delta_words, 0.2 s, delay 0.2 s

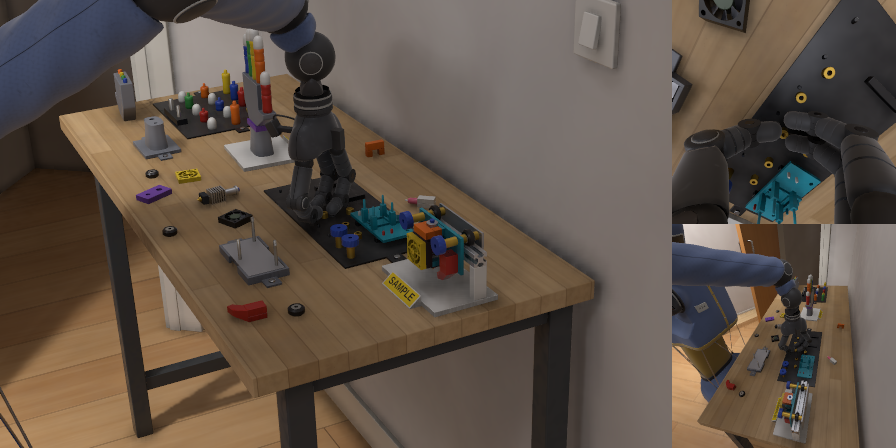R -63 750 1635, 0 100 0, 51 0 86, 3, tips 0 -14 158, 15 9 159, -15 13 160. Base. Camera 759, -2 42 91, 100 5 0

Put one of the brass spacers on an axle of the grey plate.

R up 4 tipaway 0 close 2t500501500i500500500m500498499 B500500500
